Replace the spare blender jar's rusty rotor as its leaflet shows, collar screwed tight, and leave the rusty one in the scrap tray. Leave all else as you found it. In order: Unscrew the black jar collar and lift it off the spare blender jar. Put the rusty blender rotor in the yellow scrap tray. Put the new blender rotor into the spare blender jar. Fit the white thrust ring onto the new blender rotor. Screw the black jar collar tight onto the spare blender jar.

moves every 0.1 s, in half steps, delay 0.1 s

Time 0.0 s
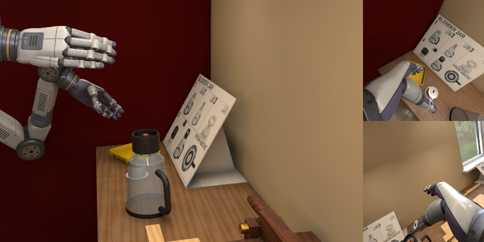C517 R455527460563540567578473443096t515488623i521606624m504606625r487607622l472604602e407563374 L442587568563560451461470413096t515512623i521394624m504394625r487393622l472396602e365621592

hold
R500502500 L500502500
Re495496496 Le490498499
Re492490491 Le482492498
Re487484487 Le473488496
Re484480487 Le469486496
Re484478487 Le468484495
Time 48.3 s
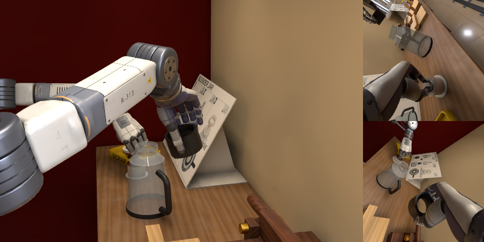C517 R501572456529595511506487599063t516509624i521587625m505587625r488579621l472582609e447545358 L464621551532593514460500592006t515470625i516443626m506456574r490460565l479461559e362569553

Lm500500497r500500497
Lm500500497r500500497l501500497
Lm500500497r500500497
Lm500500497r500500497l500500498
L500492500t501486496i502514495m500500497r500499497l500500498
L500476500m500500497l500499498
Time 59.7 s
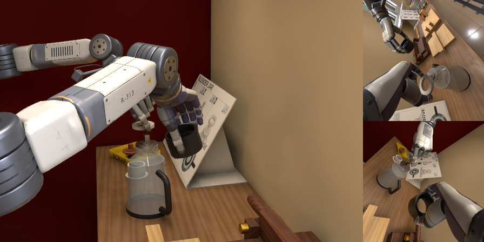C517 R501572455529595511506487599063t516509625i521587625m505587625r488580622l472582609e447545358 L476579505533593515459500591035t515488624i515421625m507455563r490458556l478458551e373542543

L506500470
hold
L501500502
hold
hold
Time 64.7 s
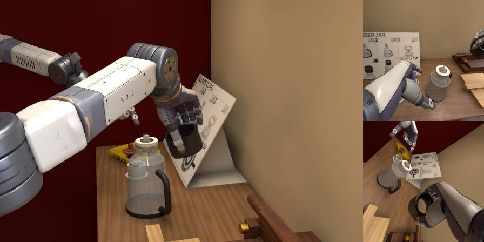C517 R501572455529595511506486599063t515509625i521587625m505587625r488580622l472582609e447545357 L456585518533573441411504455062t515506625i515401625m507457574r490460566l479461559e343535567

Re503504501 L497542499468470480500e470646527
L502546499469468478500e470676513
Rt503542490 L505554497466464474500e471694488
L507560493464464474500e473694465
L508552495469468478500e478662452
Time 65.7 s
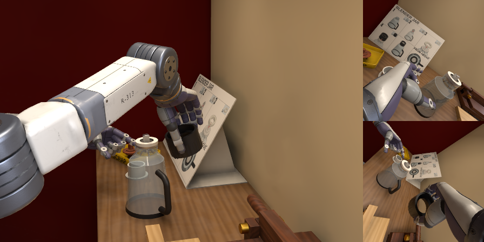C517 R501572455529595511506487599063t515509625i521587625m505587625r487580622l472582609e447546358 L458601516572534440436500423062t515506625i515401625m507457574r490460566l479461559e334592562

Li500499500
Lt500506499i501493498m499498508r500500502
Lt498516494i503482492m498483529r499496520l501502508
Lt500524487i505479488m497446539r497469544l498490533
Lt502523484i505482487m498425524r496427540l493452544
Lt500515488i503486489m500433502r497416514l489418516
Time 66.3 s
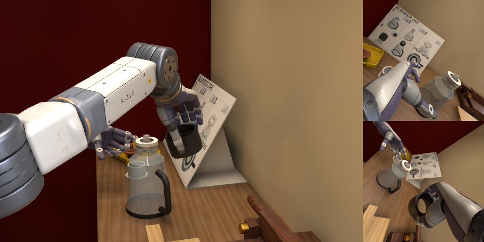C517 R501572456529595511506487599063t515509625i521587625m504587625r487579622l472582609e447546358 L458601516572534440436500423096t514526616i519381616m504421614r488444604l478458585e334592562

Lt500506494r501443492l493428488
Lt500502498
Lt501501499m500497498r501494496l500489489
R499500503500498500500 L507504496t500496504i500505504m500505504r500504504l502504504
R495500511498492501500 L522518483r500504504l502505505
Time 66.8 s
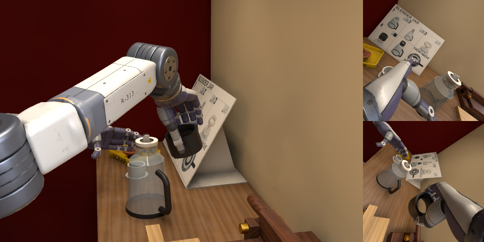C517 R501572456529595511506487599063t515509625i521587625m504587625r487579622l472582609e447546358 L458601516572534440436500423096t515536607i521371607m504370609r488370605l470376585e334592562

R490500521495482503500 L539530468t500496503i500505504m500505504r500505504l502505506
R483500533493470504500 L547536459t500496503i500504504m500505504r500505504l500505505
R480498542492464505500e526480543 L551534457i500504504m500505504r500505504l500505505e549524454
R477498546492460505500e528478551 L549530458t500497502i500505504m500505504r500505504l500505504e547518455
R476496547492458505500e530480557 L547526462t500497502i501506505m500505504r500505504l500505504e545514456
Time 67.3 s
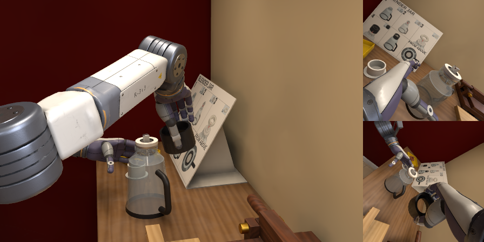C517 R496572464522597512481492598063t515509625i521587625m504587625r487579622l472582609e453542366 L470609506572534440436500423096t515529613i521380615m504380617r488380613l472389598e345598551

R476500547490458507500e529484562 L542524465t500497502i501506504m500505504r500505504l500509506e539514458
R477500546490460507500 L535518470t500497502i500507504m500505503r500505503e532510465
R477500549490460507500 L520508482t500496502i500508504m500506503r500506503
R476498547490458507500 L507502496t500495502m500506503r500506503l500503502
R476498547492458505500 Lt500495503i500505503m500505503r500505503l500503502
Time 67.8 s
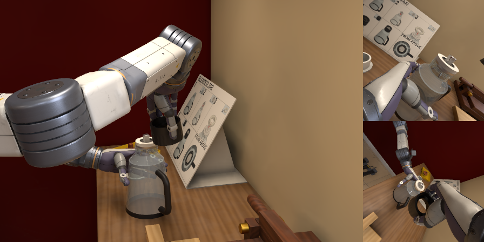C517 R491572475513599510451498587063t515509625i521587625m504587625r487579622l472582609e459539379 L477612500572534440436500423096t515523617i521389621m504388622r488387618l472398604e351600544

R477498549492458505500 Lt500496503i500504503m500504503r500504503l500503502
R477500549490460507500 Lt500497502i500505502m500505502r500504502l500504502
R475500550490458507500 Lt500495503i500506502m500505501r500506501l500504502
R474498548490458507500e505486592 Lt500495503i500501500m500505500r500506500
R476498547490460507500 Li500498499m500505500r500505500l500504502
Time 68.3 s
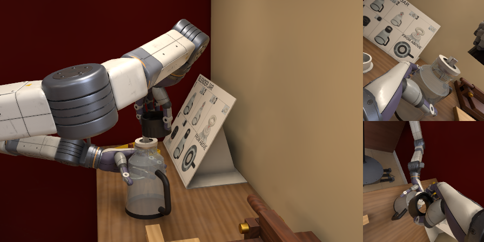C517 R483572488504600505420500560063t515509625i521587625m504587625r487579622l472582609e463537405 L477612501572534440436500423096t515518621i521397625m504396625r488397622l472405607e351600544

R476502544491460504500 Lt500499500i500497499m500506500r500505500l500504502
R480510542491458504500 Lm500506500r500505500l501500500
R484516534495458503500 Lm500505500r499500500
R487520528498460501500 Lt500478508i500506502m500502501r500501500l500497498
R490522518500464500500 Lt501462510i499515504m500506501r500504501
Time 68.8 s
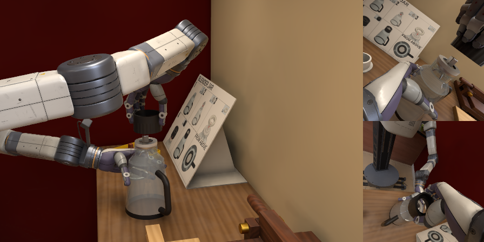C517 R479573497500600500405500531063t515509625i521587625m504587625r487579622l472582609e462537424 L477612500572534440436501423096t515522619i521395625m504401625r488399621l473405607e351600544

R493520514500470500500 Lt501450507i499523504m500513500r500507501l499499500
R495516511500478500500 Lt501453505i499525504m500516500r500509502l499500500
R496512508499484498500 Lt501455504
R498508504 Li500522504l500503501
R499502503500496500500 Ll500502501
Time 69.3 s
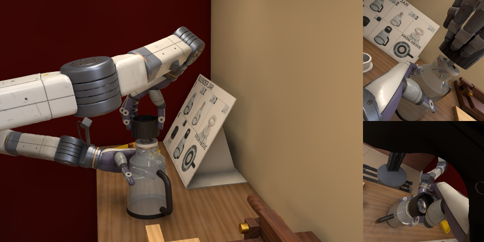C517 R477578500501600500400501510063t515509625i521587625m504587625r487579622l472582609e460539434 L477612500572534440436501423096t515512623i521398625m504399625r487399622l472404607e351600544

R500500500
hold
hold
R503502498e500492500
R503504493 Lt500456504r501507501
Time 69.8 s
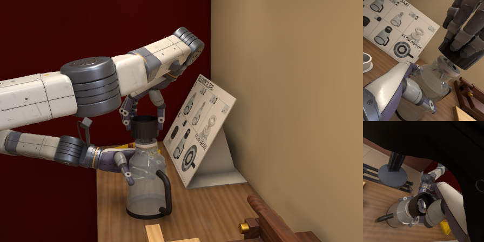C517 R477578500500600500400500509063t515509625i521587625m504587625r487579622l472582609e460539434 L477612501572534440436501423096t515513623i521398626m505400626r487399622l472405607e351600544

R503506491
R502508492
R502512496
R502512499
R501512502 Lt499457504
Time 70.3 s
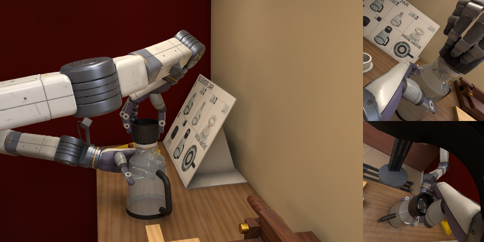C517 R477580498500600500400500509063t515509625i521587625m504587625r487579622l472582609e461539432 L477612501572534440436501423096t515513623i521398626m505400626r488399622l472405607e351600544

R501512502
R500512500
R500512500
R501512502t503542490m500484498r501498499
R502512503
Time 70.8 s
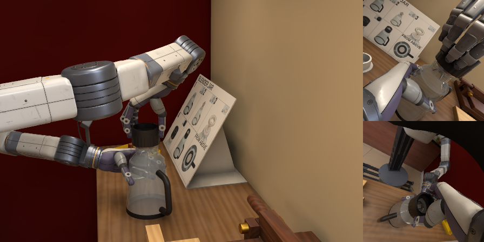C517 R478583498500600500400500509063t516509625i521587625m504587625r487579622l472582609e461541432 L477612501572534440436501423096t515513623i521398626m505400626r488399622l472405607e351600544

R502512503 Lt499458504r500508501l500502501
R503512501m501485497r501496500
R502512499
R500512500
Rr501498500
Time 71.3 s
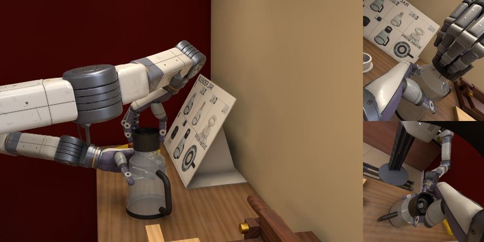C517 R478586499500600500400500509063t517509625i521587625m503587625r487579622l472582609e461542432 L477612501572534440436501423096t515514622i521399626m505401626r488400622l472405607e351600544

Lt499459504r501508501
hold
hold
R504502502500546500500t500528496i499484499m501490499r500499500
R504500502500590500500t500507500i500496500m500498500e521494405
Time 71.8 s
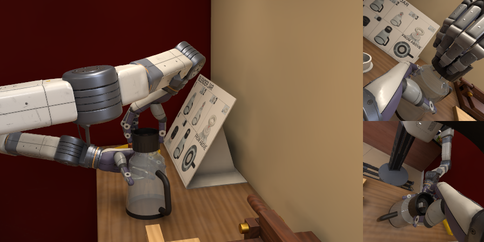C517 R478586499500600500402500519063t517509625i521587625m503587625r488579622l472582609e462543430 L477612501572534440436500423096t515514622i521399626m505401626r488400622l472406607e351600544

R504502499500614500500t499500500i500501500m500501500r500501500
R503502501500616500500t499500500i499500500
R502502503500618500500t497512499i499495500m501497500r500503500l500503500e500484383
R501500502502616499500t500526496i500487500m501494499
R498498501503606501500t503540491i500479499m501490499e486456421
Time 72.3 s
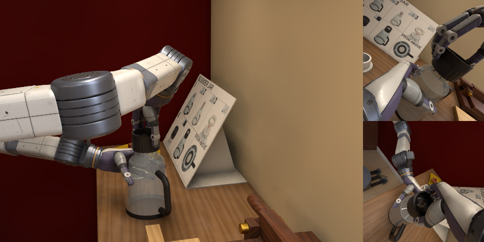C517 R478586499501600498462502593064t515510624i521589625m504587625r487582622l472584609e464539402 L477612501572534440436500423096t514514622i521400626m505401626r488400622l472406607e351600544

R498498501503592501500t504545488i499475498m500488498r500497499
R498498504503586501500t504540490i499477498m500489498
R499498506502584499500t504536492i498480499m500490499r500499500e487452487 Lt500460504m499514499l500502501
R499498503502584499500t504531494i499483499m500492499r500503501
R499500503500586500500t504524497i499487500m500494500e497478517
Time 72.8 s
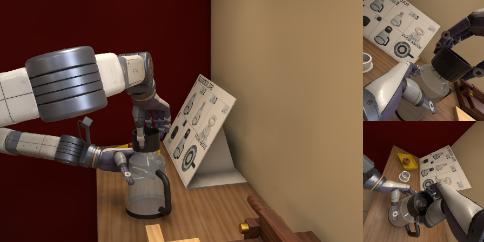C517 R478586498500600499530501595062t515511624i521589625m503587625r487580621l472585609e461530394 L477612501572534440436500423096t515514622i521400626m504402626r488401622l472406608e351600544

R501500504500590500500t504518498i499490500m500496500e507508529
R503500505502598499500t503515499i499492501m500497500r500499500
R503500505501608497500t503515499
R503500505499614498500t504521498i500489500m501496500
R503500505499616498500t505533494i500484499m501493499
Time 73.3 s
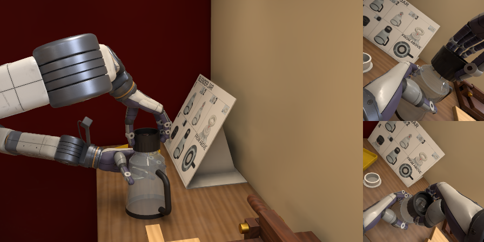C517 R477586498499600500595501532064t516509625i521588626m503587626r487581622l472585609e461526408 L477612500572534440436500423096t516514622i521399626m504402626r488401622l472407608e351600544

R505502504499618498500t506545488i499477498m501489498e484478611 Lt497461504
R505502504499618498500e476478614
R504502502497616499500t506543489 Lt495461504
R504504502497618499500t506539490i500479498m500491498e472498602
R506504501497618499500t506534493i500483499m501492499e467498598 Lt493461504
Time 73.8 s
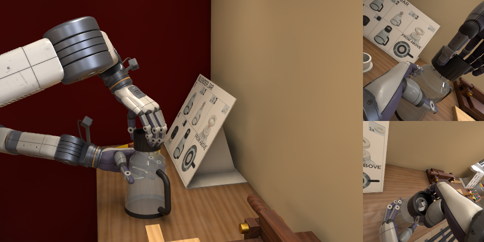C517 R477586499499600501584502445062t516510625i520589626m503587625r487581622l472585609e458522428 L477612500572534439436500423096t517514622i521400626m504402626r488401622l472407608e352600544

R506504501496616501500t505526496i500486500m501494500e461496590
R506504501496606501500t505520498i500489500m501496500r500501500e469510573
R506502501497568499500t505516499i500491500m501496500
Rt505514499i500492500
Rt505519498i500488500m500495500r500499500 Lt492460504i499519503m501513500r501507501l500502501
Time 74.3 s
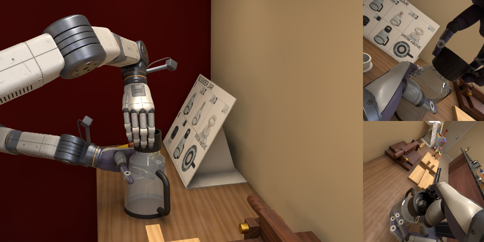C517 R478586499500600500519500402064t516510625i520590625m503588625r487582622l472585609e451523447 L477612500572535439436500424096t517514622i521400626m504402626r488401622l472407608e352599544

Rt506529495i500483499m500492499
R503502501500500500500t507541489i500476498m501489498r500498499
Rr500500499
Rr500502500
Rt505539490m501489499
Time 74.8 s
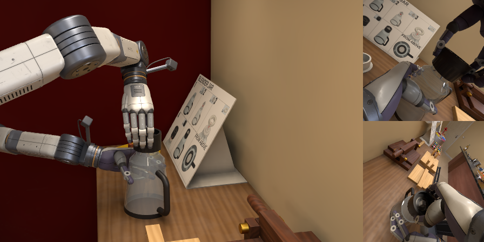C517 R477586499501600501519501402062t518512625i520590625m502588625r487582621l472585609e451523447 L477612500572535440436500423096t516515622i521400626m504403626r488402622l472407608e352599544

Rr500499500
R504502499498502501500t503522497i500486500m501493500r500499500
R506502498498504501500t500502500i500499500m500499500
R506502498498506501500t500498500i500502500m500502500r500503500l500502500
Rt501497500i500504500m500504500r500505500
R503502501498504501500t502489499i500509500m501509500r500511500l501505499
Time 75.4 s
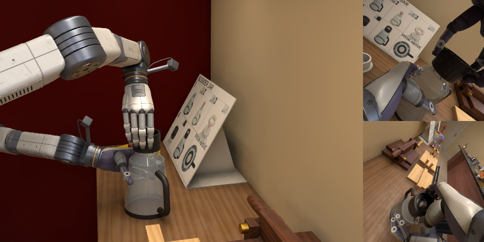C517 R478586499501600501516501401069t516507625i520592625m502590625r487584621l472587609e451524447 L477612500572535440436500423096t513516622i521400626m505403626r488402622l472407608e352600544

Rt501486499m501511500r500512500l501507498
R500500500498480501500t499490500i501501500m501504500r500509500
R500500500499436503500t498498500i501497500m501499500
R500500500501402502500m501497500l500502500e510460446
R499500498500386500500 Lt497460505i500518503m500511499
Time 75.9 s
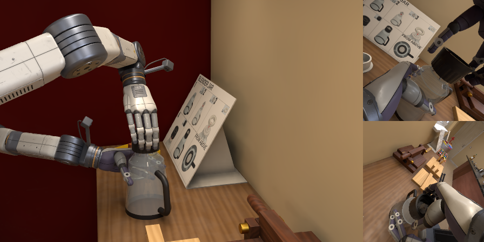C517 R478587499500600500550500414085t515497624i521596625m504597625r487596622l473594607e452520442 L477612501572534440436500423096t513515622i521400626m505403626r488402622l472407608e351600544

R499498498500384500500t500501500l499502499
R500500500500386500500l499502499e520480410
R500500500500386500500
R499500498500384500500e520500396 Lt498460505
R499500498500386500500
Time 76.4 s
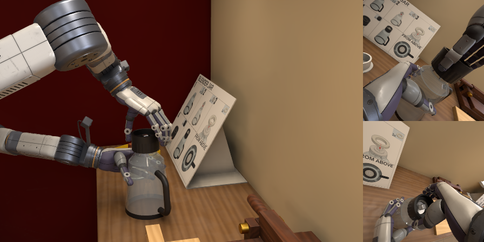C517 R478587499500600500600500498084t515497624i521596625m504596625r487596622l472596606e457516419 L477612501572534440436500423096t513516622i521400626m505403626r488402622l472407608e351600544

R501500497501386502500e515524395 Lt499460506
R502502499501388502500
R502502499501396502500
R503500501503406501500e507536441 L502502499500500500500t500460506m499511500r500506501
R504500499503412501500
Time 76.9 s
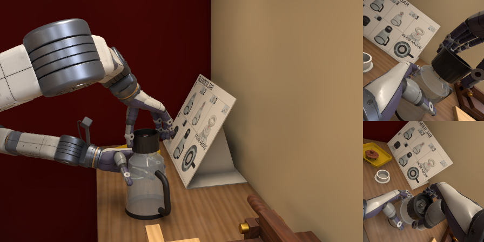C517 R477587499500600499567501574084t515497624i521596625m504596625r487596622l472597606e459522400 L477612501572534440436500423096t513517621i521400626m505403626r488402622l472407608e351600544

R504500499501418502500
R503502501500422500500e515560490
R503502501500418500500
R504504499500412500500
R503502501501406502500
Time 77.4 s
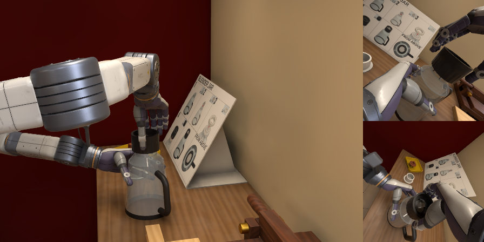C517 R478586499500600500501500600084t515497624i521596625m504596625r487596622l472597606e462534395 L477612500572534440436500423096t514516621i522400626m505403626r488402622l472407608e351600544

R501502502500398500500 Lt501460506i499518503l499503501
R501502502500392500500
R501500502500386500500e501518604
R500502500500384500500
R501500502499382498500e482502629
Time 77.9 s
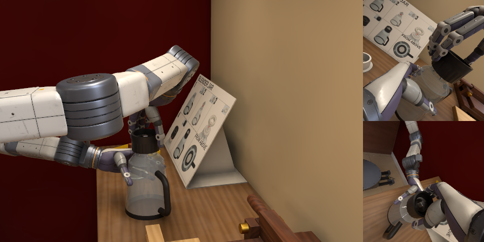C517 R478586499500600501415500553084t515497624i521596625m504596625r487596622l472597606e464543418 L477612500572534440436501423096t514516621i521400626m504403626r488402622l471407608e351600544

R499502503497400499500
R499500503497440499500
hold
hold
hold
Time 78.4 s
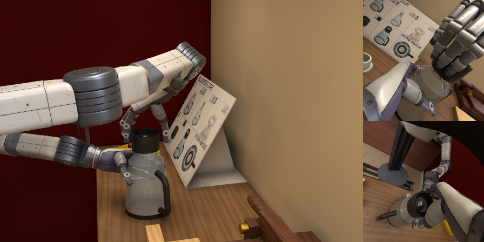C517 R478586499500600500400500509084t515497624i521596625m504596625r487596622l472597606e461543433 L477612500572534440436501423096t514516621i521400626m504403626r488402622l471407608e351600544

hold
hold
hold
R503502501
Lt502460506r500506501l501502501
hold
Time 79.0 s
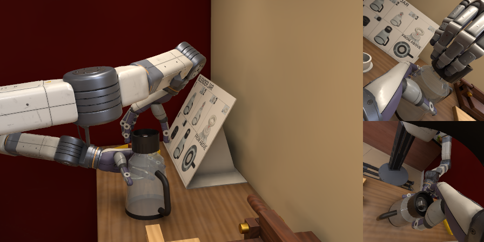C517 R478587499500600500400500509084t515497624i521596625m504596625r487596622l472597606e461543434 L477612500572534440436501423096t514516621i521400626m504403626r488402622l472407608e351600544

hold
R498502497500496500500t500511500i500490500m500491500r500491500l501489503
R496500493500494500500t500513500i500487500m500488500r500488500
R497500495t500508500i500495500m500493500r500494500l500493502
R499500498500498500500t500507501i500498501m500502500r500499500l500501500 L501502502
Rt501523499i500490501m500499500
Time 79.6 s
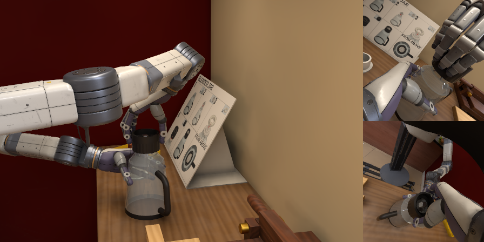C517 R477587498500600500400500507067t515506624i521588625m504587626r487586622l473586609e461543433 L477612500572534440436501423096t515516622i521400626m504403626r488402623l472408608e351600544

R500500500500506500500t503537494i499480499m500493499l500502500
R501500502500544500500t503538492i499478498m500491498e511494455
R500502500500586500500t504539490i499475497m500487498r500496500l500496500
R499502498500612500500t504539490i499474497e519494375
R500500500503618501500r500496500l500497500
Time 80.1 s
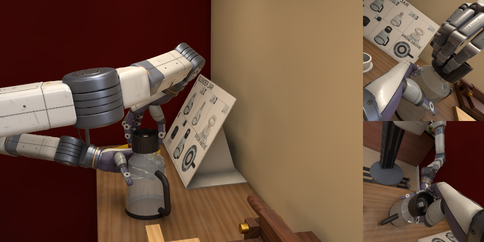C517 R478587498501600499410501543063t514511625i521589626m503588625r487585622l473586609e464542418 L477612500572534440436501423096t515516622i521400626m504403626r488402623l472407608e351600544

R498500501503618501500t504536492i499475497m501488499
R499500503503616501500t503530494i500480498m501490499e492476397
R499500503502606499500t502524496i500484499m501493499e488458427
R499500503503594501500t502518498i499487500m500495500
R499502503501586502500t502513499i499490500e486456468
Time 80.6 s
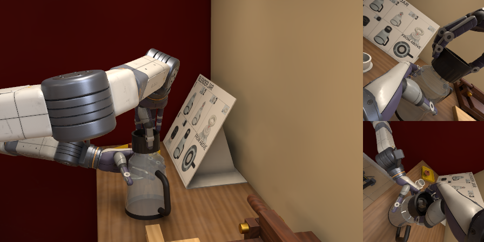C517 R477587498501600499477501597064t515510624i522589625m504588625r487582622l472585609e463537398 L477612500572534440436501423096t515516622i521400626m504403626r488402623l472408608e351600544

R501502502501584502500t502512500i499489500m500496500
R501500502500586500500t502518499i499487500m500494500
R501502502500588500500t503529496i499482499m500492499e497480514 Lt499460506i499517503l499503501
R501502502500592500500t504539491i499477497m500489498e507510529
R504502502500598500500t504540490i499475497
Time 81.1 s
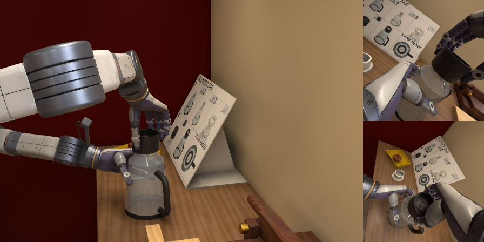C517 R477587498500600499549501587064t515509625i521588625m504587626r487582622l472585609e460528395 L477612500572534440436501424096t515516622i521401626m504403626r488402623l472408608e351600544

R504502502502608499500t504541490i499473497m500487498r500498500l500498500
R502500503500614500500t503537491i499475497m500488498
R502502503500618500500t503533494i499479499m501489499e494480604
R504502502499618498500t502526496i499482499m501492499e484472611
R504502499499616498500t502520498i499486500m501493500
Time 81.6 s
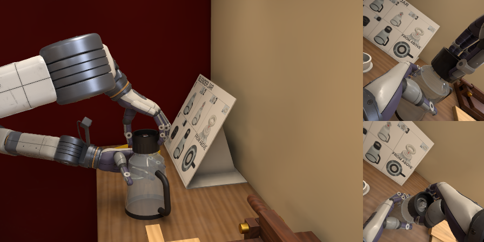C517 R477587498499600501600501504063t515510625i521588625m504587625r487581622l472583609e460525417 L477612500572534440436501423096t515516622i521401626m504403626r488402623l471408608e351600544

R503502501497618499500t502516499i499488500m500494500e478494605
R503502501498618501500t502515499i499490500m500495500e470490601 Li500516503l501502501
R503502501498618501500t502521498i499487499m500495499e462482595
R502502499498618501500t503532495i499482498m500492499e463492586
R503502501498608501500t504541490i500477497m500489498e470504570
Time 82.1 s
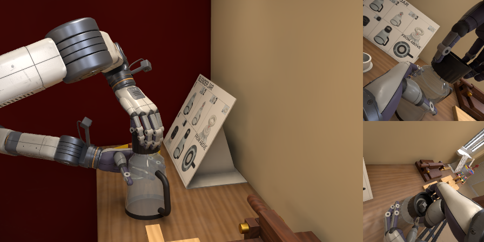C517 R477587498500600500556500417064t515508624i521587625m504586625r487581622l472583609e453522441 L477612500572534440436501423096t515516622i521401626m504403626r488402623l472408608e351600544

R503500501498568501500t504541490
Rt504539492m501490499
R501500497501506502500t504534494i499480498m501491499
Rt504528496i499483499m501492499
Rt503521497i499487499m500494499
